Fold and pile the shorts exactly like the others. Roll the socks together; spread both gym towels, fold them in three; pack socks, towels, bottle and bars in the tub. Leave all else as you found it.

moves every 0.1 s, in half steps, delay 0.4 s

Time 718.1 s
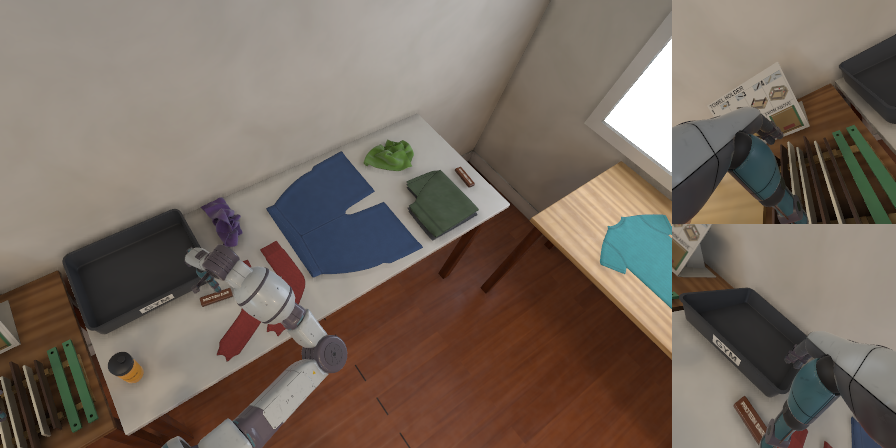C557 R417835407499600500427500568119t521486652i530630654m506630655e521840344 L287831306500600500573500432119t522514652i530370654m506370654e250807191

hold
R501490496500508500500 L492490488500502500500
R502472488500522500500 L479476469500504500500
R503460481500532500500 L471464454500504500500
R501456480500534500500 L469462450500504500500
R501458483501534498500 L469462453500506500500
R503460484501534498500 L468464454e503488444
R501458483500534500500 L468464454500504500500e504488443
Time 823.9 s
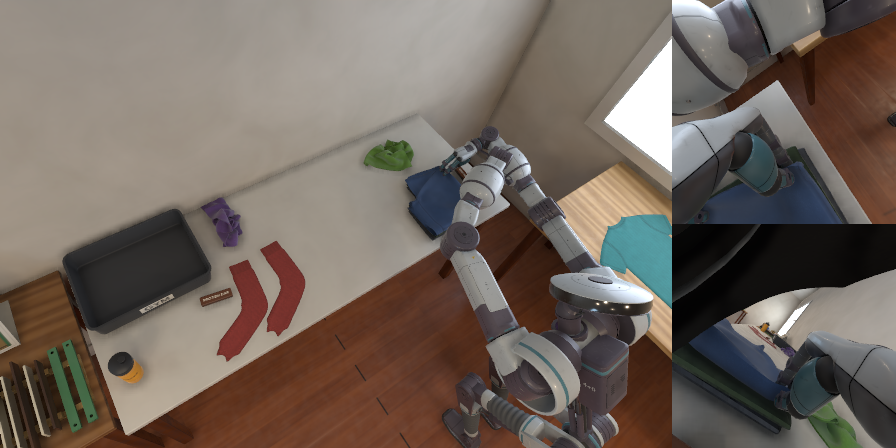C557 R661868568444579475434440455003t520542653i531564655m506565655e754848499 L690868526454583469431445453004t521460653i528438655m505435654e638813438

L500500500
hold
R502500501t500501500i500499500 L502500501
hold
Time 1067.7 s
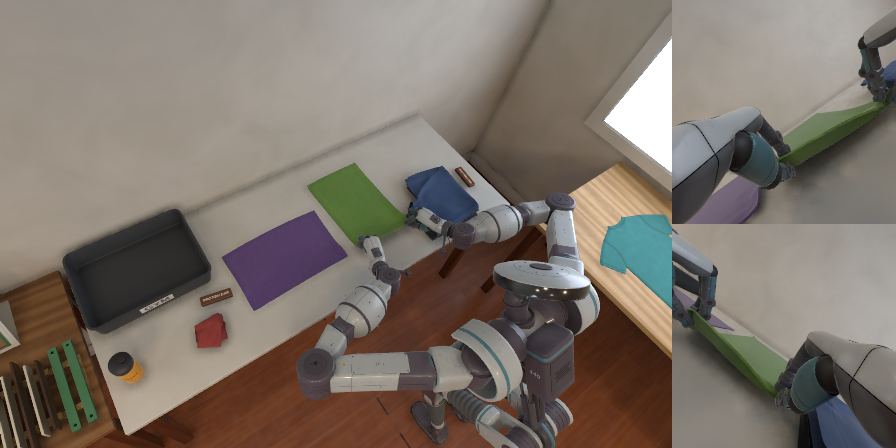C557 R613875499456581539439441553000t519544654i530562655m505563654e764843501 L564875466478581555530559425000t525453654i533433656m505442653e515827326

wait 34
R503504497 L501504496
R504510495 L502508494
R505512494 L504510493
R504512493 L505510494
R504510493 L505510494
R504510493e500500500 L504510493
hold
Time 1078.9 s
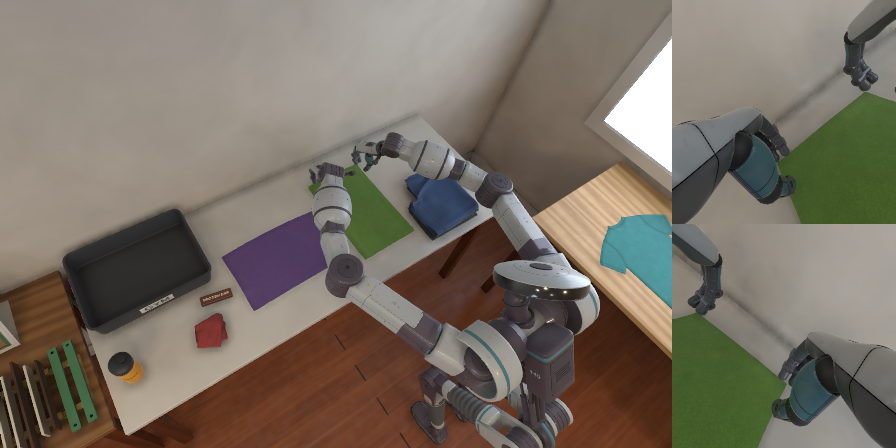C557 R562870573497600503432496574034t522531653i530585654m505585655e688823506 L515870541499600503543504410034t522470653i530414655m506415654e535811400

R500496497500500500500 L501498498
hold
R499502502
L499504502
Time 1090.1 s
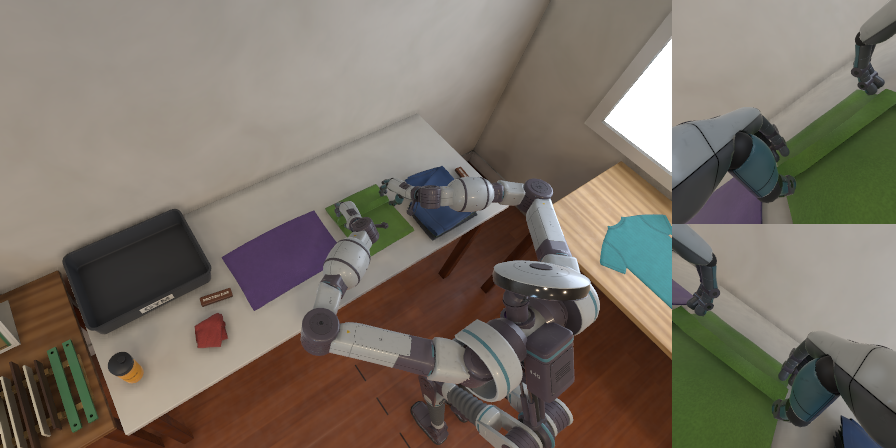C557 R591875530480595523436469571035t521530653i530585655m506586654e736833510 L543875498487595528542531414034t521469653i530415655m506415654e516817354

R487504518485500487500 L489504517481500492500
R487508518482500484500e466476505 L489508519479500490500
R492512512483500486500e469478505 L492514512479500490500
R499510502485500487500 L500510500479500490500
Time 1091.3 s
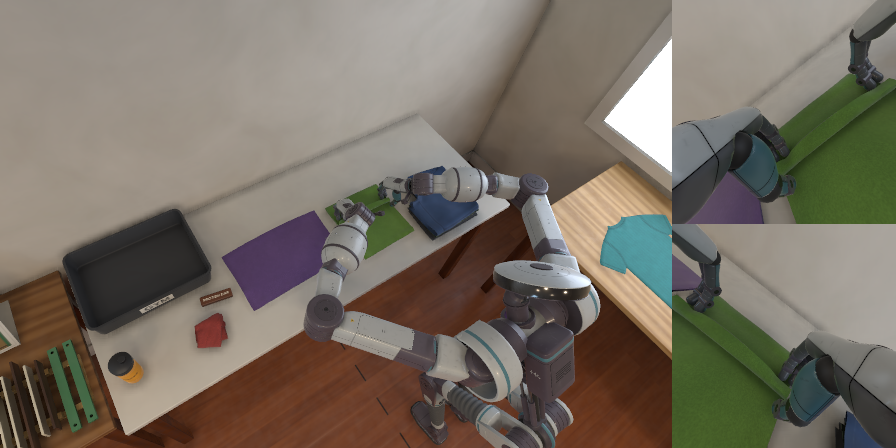C557 R592877529498600503433496574035t521530653i530585655m506586654e728827511 L544877497498600503544503410034t521469653i530415655m506415654e519810363

hold
R500500500 L502502501
hold
hold
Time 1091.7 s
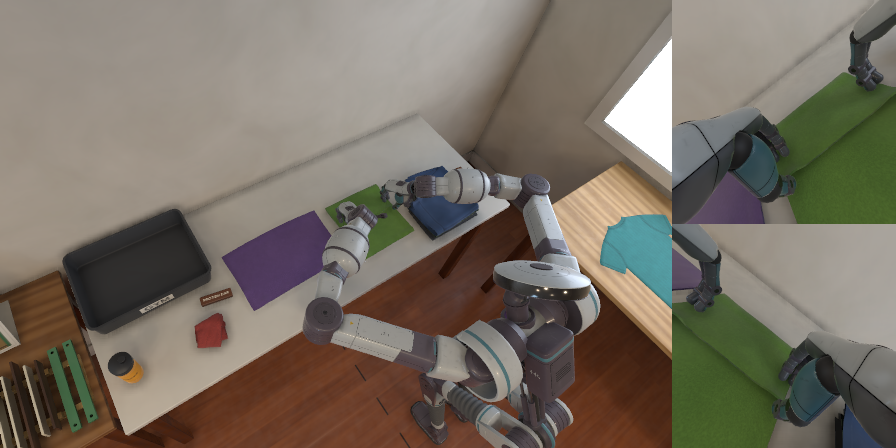C557 R595877525499600502433498574035t521530653i530585655m506586654e729827511 L546877493500600502544502410034t521469653i530415655m506415654e518810361

hold
R506480490502500501500 L506480490502500501500e498488490
R514462478 L514462478503500503500e497480482
R528458458502500501500 L528458458e495480469
R538466443 L540466444e493482459
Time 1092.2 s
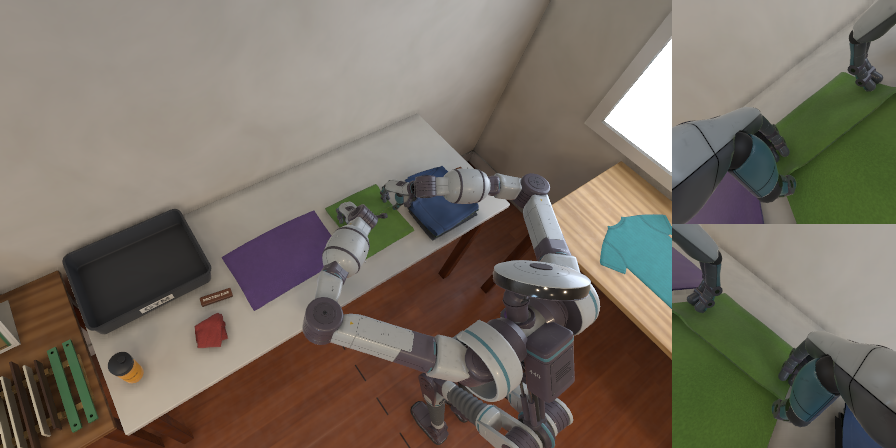C557 R595877525499600502433498574035t521530653i530585655m506586654e729827511 L547877493500600501544501410034t521469653i530415655m506415654e518810361

R543474434500500500500 L545474436e494488461
R540478434 L545476438e494486461
R536494439 L541492443
R534508445 L537508447
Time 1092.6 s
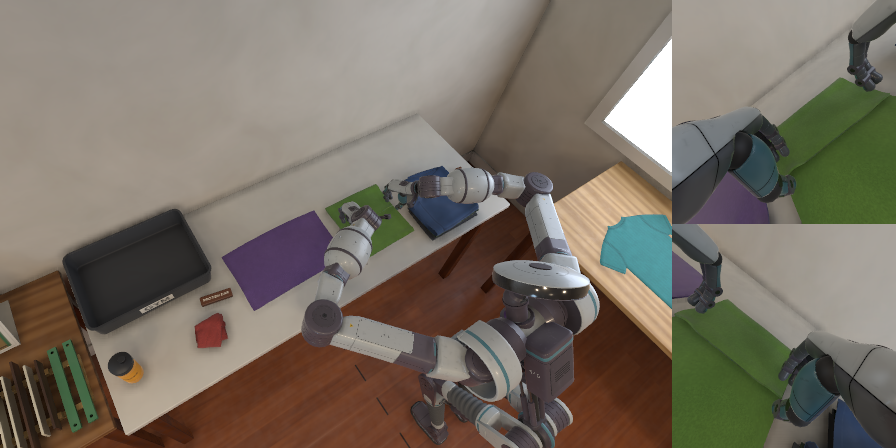C557 R598871521498600503433497574035t521530653i530585655m506586654e733825511 L550871489499600503544503410034t521469653i530415655m506415654e517807357

R534518448e521504497 L536520449
R530516452e523500498 L533516455
R519510469 L522510471
L509502489
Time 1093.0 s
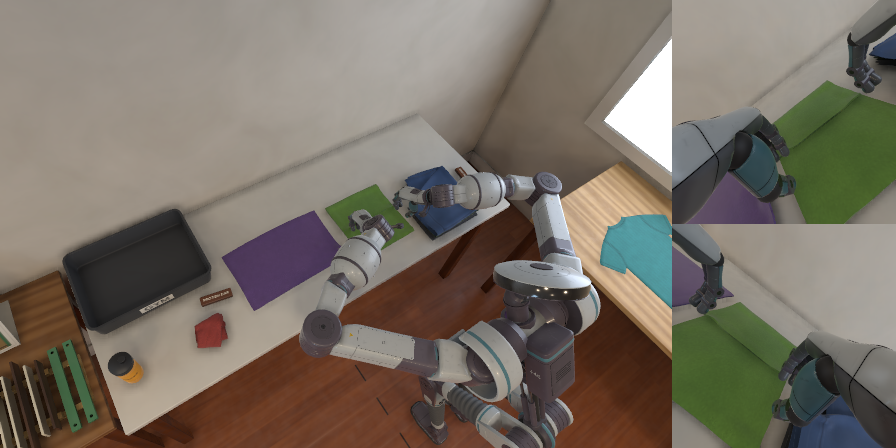C557 R607867507497600503433496574035t521530653i530585655m506586654e739823510 L559866475498600504544504410034t521469653i530415655m506415654e516805348

hold
hold
hold
hold
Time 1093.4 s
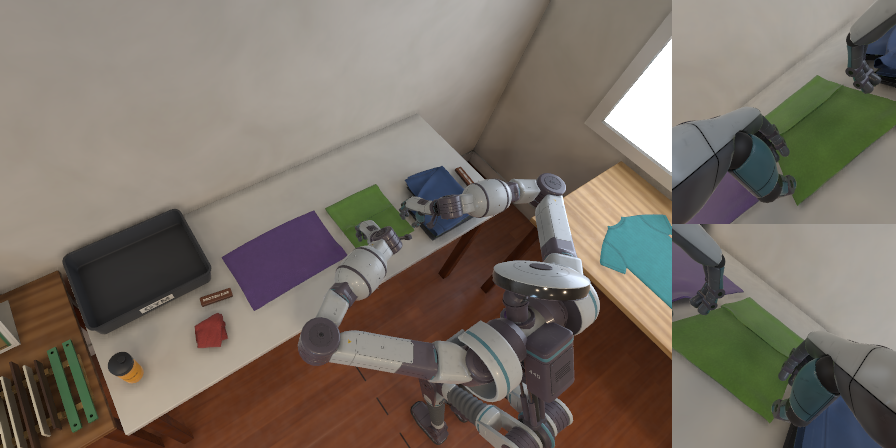C557 R613870497498600503433496574035t521530653i530585655m506586654e744824509 L566870466498600503544504410034t521469653i530415655m506415654e515807344

R501514498 L503516497
R501530496 L504532495e498508499
R500538494 L504538493
R500532494 L504532493
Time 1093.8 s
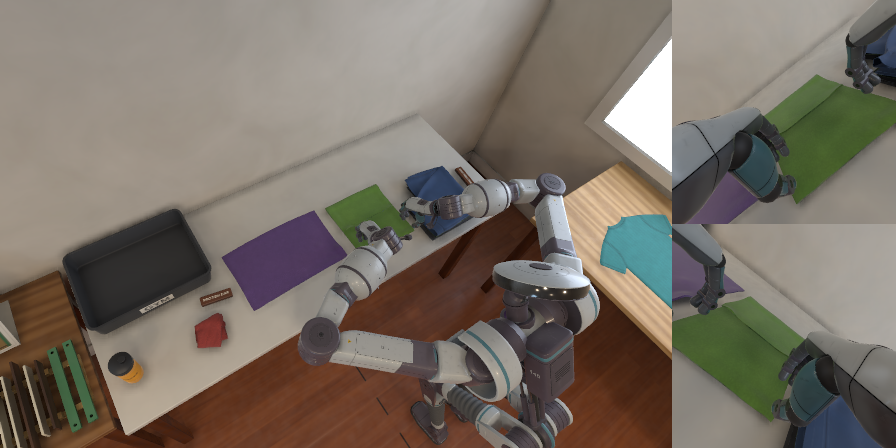C557 R613870497498600503433497574035t521530653i530585655m506586654e743824509 L566870466499600503544503410034t521469653i530415655m506415654e515807344

R500524494 L502524494
R500514497 L501514498
R500508500 L500508500
R500506500 L500508500
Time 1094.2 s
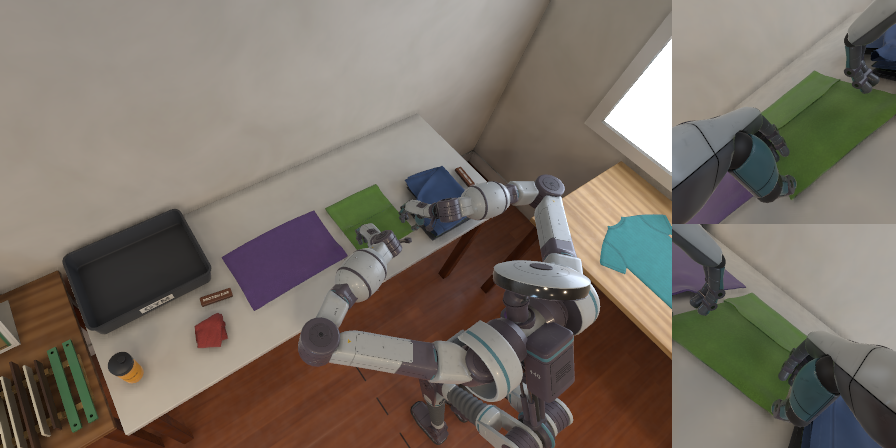C557 R613875497498600503433497574035t521530653i530585655m506586654e743826509 L567875465499600503544503410034t521469653i530415655m506415654e515809344

R500506500 L500506500
R500506500 L500506500
hold
L500502500
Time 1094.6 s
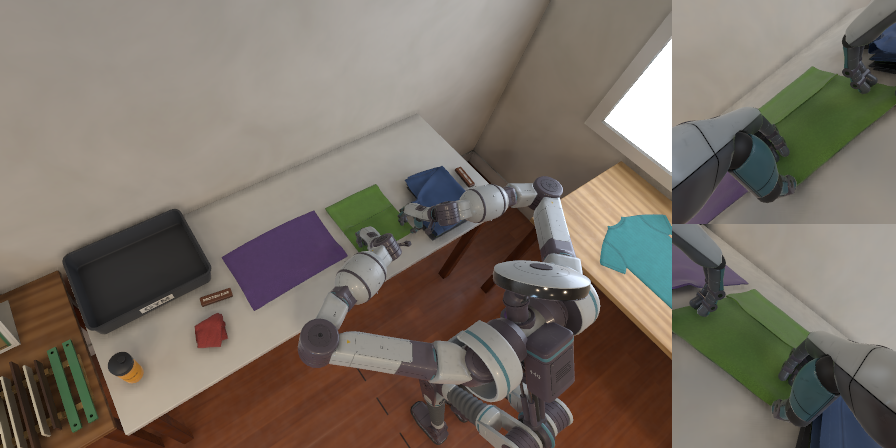C557 R613879496498600503433497574035t521530653i530585655m506586654e743829509 L567879465499600502544503410034t521469653i530415655m506415654e515811344

hold
hold
R500504500
hold
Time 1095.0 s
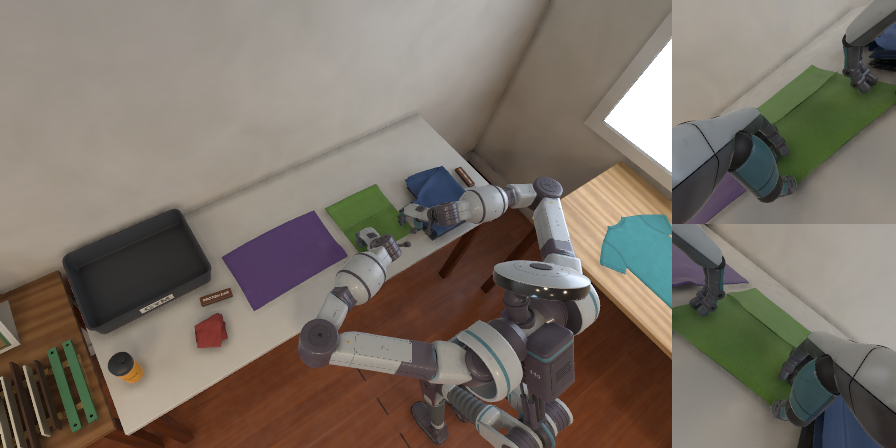C557 R613880496498600503433497574035t521530653i530585655m506586654e743829509 L567880465499600502544503410034t521469653i530415655m506415654e515811344

R500504500
hold
Rm500499500
Rt500501500i500501500
Rt500502500i500499500 Lt500498500i500503500m500502500
R499502502t500505500i500495500m500496500 L499500502t500495500i500506500m500505500
R497502503t500505500 L499500504t500495500i500506500
R496502505t500505500i500495500m500496500 L498500506t500496500i500506500m500505500
R496502505t500504500i500495500m500496500 L498502506t500496500i500506500m500505500
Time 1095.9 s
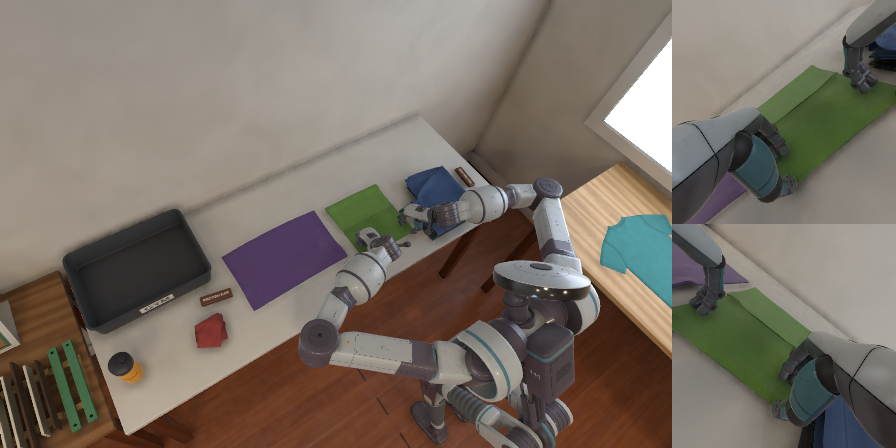C557 R613880496498600503433497574034t521530653i530585655m506585654e743829509 L567880465499600503544503410034t521469653i530415655m506415654e515811344

R496502505t500504500i500495500m500496500 L498502506t500496500i500506500m500505500
R496502505t500505500i500495500m500496500 L498500506t500496500i500506500m500505500
R496502505t500505500i500494500m500496500 L498500506t500495500i500506500m500505500
R496502505t500505500i500494500m500496500 L498500506t500495500i500507500m500505500
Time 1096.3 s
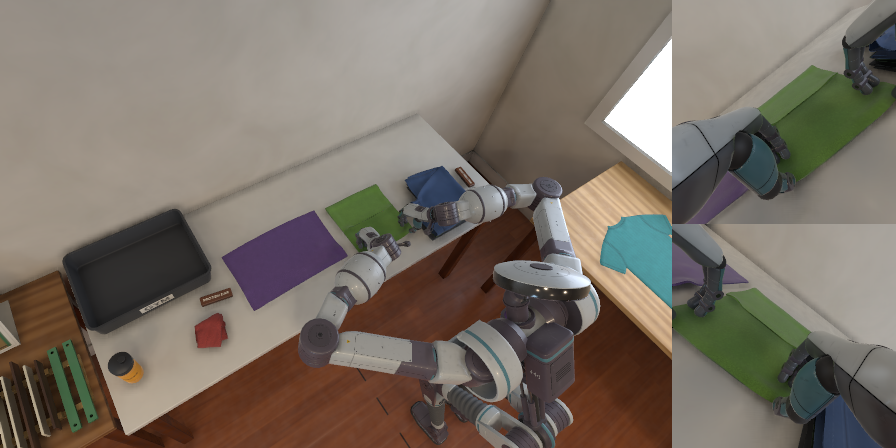C557 R612880497498600503433497574025t521535653i530580655m506581654e743829509 L567880465499600502544503410023t522464653i530421655m506420654e515811344

R496502505t500505500i500494500m500496501 L498500506t500495500i500507500m500505500
R496504505t500505500i500493500m500496501 L498500506t500495500i500507499m500505500
R496504505t500505499i500493499m500495500 L498500506t500495500i500507499m500505500
R496504505t500506499i500492499m500494499 L496500505t500495500m500505500
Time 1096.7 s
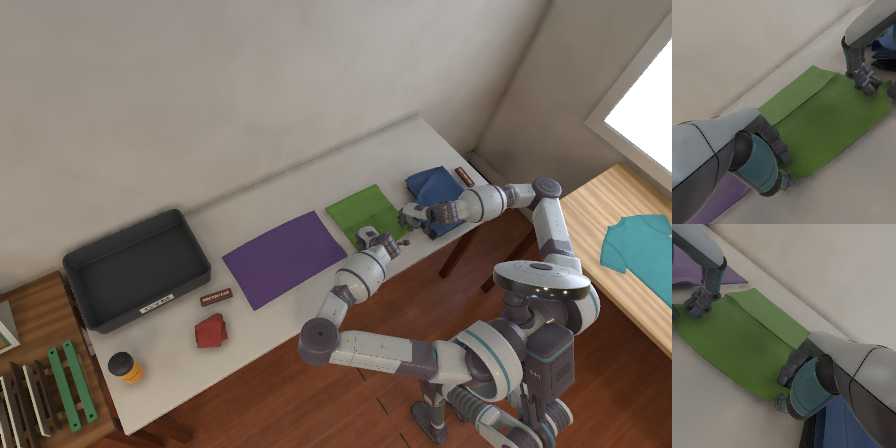C557 R611880498498600503433497574014t521541653i530574655m506576654e742830509 L566880466499600502544503410012t522459653i530429655m506426655e515811345

Rt500505500i500493499m500494500 L496500505t500494500m500506500
Rt500502499i500498499m500495500 Lt500493499m500506499
Rm500495500 Lt500492499m500504499
Rm500494499 Lt500491497i500506498
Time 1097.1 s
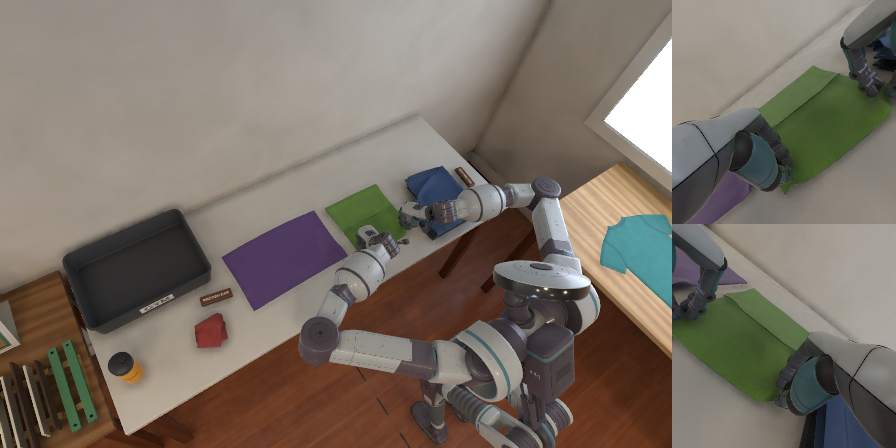C557 R611880499498600503433497574005t521544654i530568655m506571655e742830509 L566880468499600502544503410000t522454654i530437655m506432655e515812346

Rt501516496i499491497m500497498 Lt501481493i499513495m501506497
Rt503526492i499486494m500495496 Lt503473489i498519492m501509495
Rt504533488i499481492m500493495 Lt503472488i498520491m501509495
L500502500
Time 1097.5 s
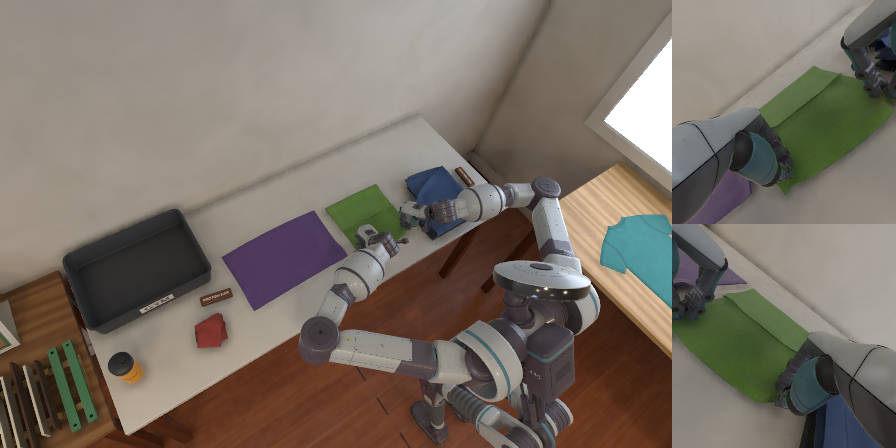C557 R610880499498600503433497574002t521542654i530563655m506566655e741830509 L565880468499600503544503410000t522452654i530437655m505437655e515812346

hold
hold
hold
R498486506497500497500e495482503 L498482506497500497500e502482507
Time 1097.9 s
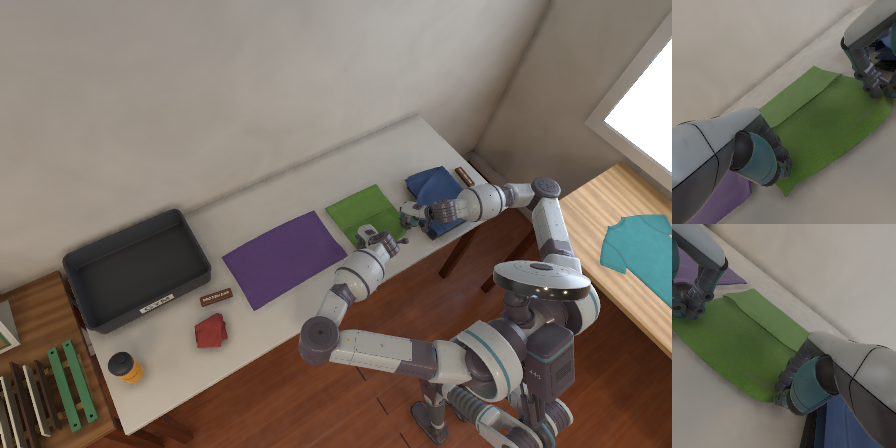C557 R610880499498600503433497574000t521545654i529563655m506563654e741830509 L565880468499600503544503410000t520448653i530437655m506442653e515812346

R495468512494500495500 L494466510493500496500e502470510
R491460516492500494500 L490460515490500497500
R487464518491500492500 L487464518488500495500i496519492
R483468523491500492500 L486468522490500494500
